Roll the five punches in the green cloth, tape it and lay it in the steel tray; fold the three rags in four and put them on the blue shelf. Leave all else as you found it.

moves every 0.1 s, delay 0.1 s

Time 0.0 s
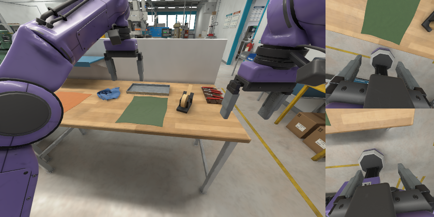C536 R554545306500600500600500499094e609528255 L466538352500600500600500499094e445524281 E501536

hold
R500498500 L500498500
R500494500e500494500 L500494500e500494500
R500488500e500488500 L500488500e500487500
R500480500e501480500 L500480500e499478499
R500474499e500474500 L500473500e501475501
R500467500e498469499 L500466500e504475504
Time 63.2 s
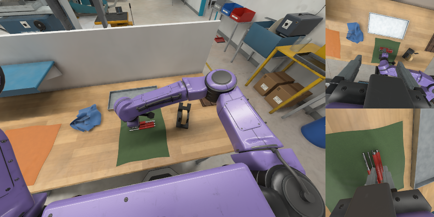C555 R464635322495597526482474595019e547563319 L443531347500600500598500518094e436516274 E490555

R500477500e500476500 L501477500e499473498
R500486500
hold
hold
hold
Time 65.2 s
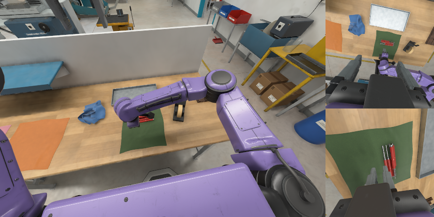C555 R464635322496597526482474595019e547564319 L443531347500600500598500518094e435516274 E490555

hold
hold
hold
hold
hold
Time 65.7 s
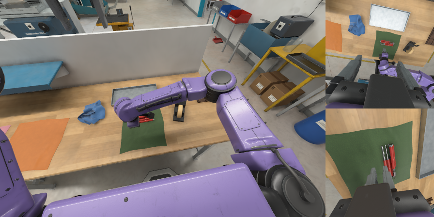C555 R464635322495597526482474595019e547564319 L443531347500600500598500518094e435516274 E490555

R502500504499500500515 L499510502500504500460
R504500508 L499520501500509500460
R507499513498500500500 L498533501500515500460
R509500518497500499500 L498544502500520500476
R511500521496500499500 L497551503500524500500
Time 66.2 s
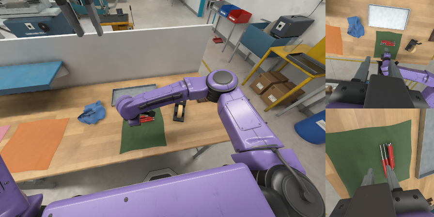C555 R466635326496597523482476596034e549564319 L443541348500600500600500502034e431514270 E490555

R512500522495500499500 L497554504500525500500
R512499523495500499500e513507502 L497555503501526500500
R512499522496500499500 L497555503501526500500
R512499522496500499500 L497555502501526500500e474508501
R512500522496500499500 L497555503500526500500
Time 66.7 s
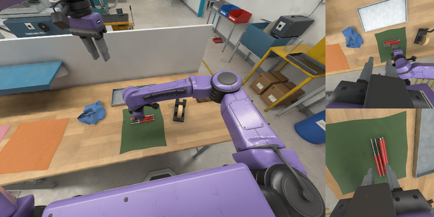C555 R470635334497598518482482597034e554567320 L441561349500600500596500471034e422514268 E490555

R512500523496500500500 L497555503500525500500
R512500523496500500500 L497555503500525500500
R512500523496500500500 L497555503500525500500
R512499522496500499500 L497555502500525500500
R512499522496500499500 L497555503500525499500e480521512
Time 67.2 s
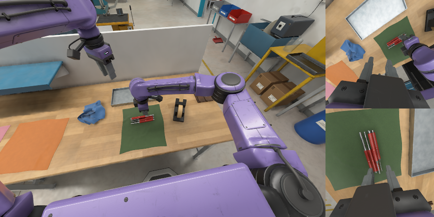C555 R475635343498599512482488598034e557568320 L440584350500600500579500438034e414519271 E490555

R511499522496500499500e503506500 L497555503500526499500e481523513
R511500522496500499500 L497555503501526500500e482524513
R511500522496500499500 L497555503501525500500
R511500521496500499500 L498555503501525500500
R511500520496500499500 L497555503500525500500
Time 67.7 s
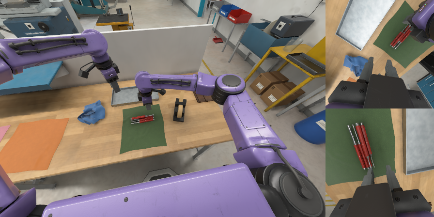C555 R479635352499600506482494598034e558570320 L439606352500600500553500415034e408528276 E490555

R509501518496500499500 L498555503500525500500
R508502517496500500500 L498554503500525500500
R507504516496500500500 L501552503500524500500
R506505515497500500500 L504550503501521500500e496528514
R503510513498500499500 L509548503501515500500e500528515
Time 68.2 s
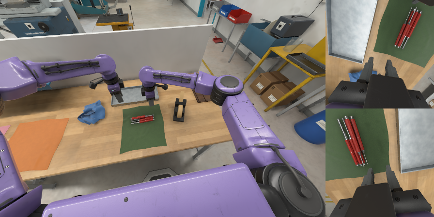C555 R482636358500600501482499598034e557571320 L439627353500600499523500403034e406539282 E490555

R500514512 L513546503
R496520507 L517543504
R493523503500500500500e490515498 L520540504
R492521500 L519534503
R493517499 L516526503
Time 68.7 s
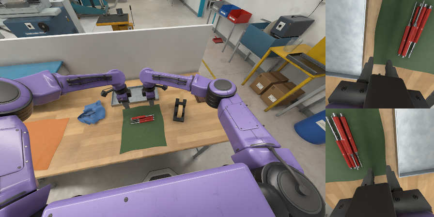C555 R480644361500600500482500598034e552576320 L445643354500600500519500402034e410548288 E490555

R495511499 L510516501
hold
R499502500
hold
L501500500
hold
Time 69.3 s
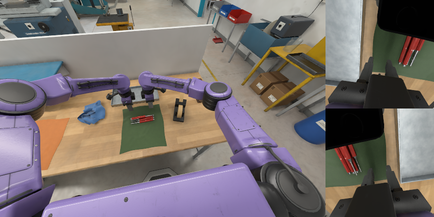C555 R479646361500600500482500598034e551577319 L447646355500600500519500402034e412550290 E490555

R500500500
R500502500 L500502500
R500505499 L500506500
R500510499 L500510499
R500513499 L501513499
R500515499 L501515499
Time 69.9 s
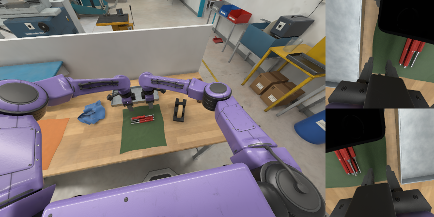C555 R479648361500600500482500598034e551578319 L447648355500600500519500402034e412552291 E490555

R500515499 L500515499
R500514499 L500513499
R500511499 L500510499500501499500
L500507499
hold
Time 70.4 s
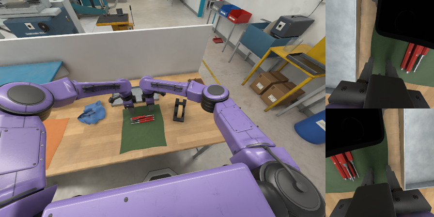C555 R479653360500600500482500598034e550580319 L448653354500600500518500402034e413554292 E490555

R500501500 L500501500500500500500
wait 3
R500501500 L500501500
R500502500 L500502500
R500503500 L500503500
R500503500 L500503500
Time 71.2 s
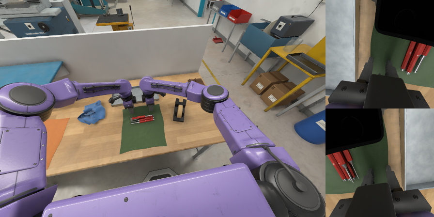C555 R479654360500600500482500598034e550581319 L448654354500600500518500402034e413555292 E490555

R500503500 L500503500
R500504500 L500503500
R500503500 L500504500
hold
hold
